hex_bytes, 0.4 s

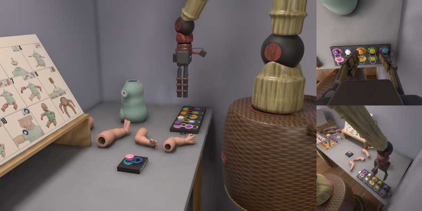R 110 317 1266, 1 100 0, 26 0 97, 70. Base. Camera 437, 0 29 96, 100 1 0

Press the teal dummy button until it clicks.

8206247F7800800800780800800800
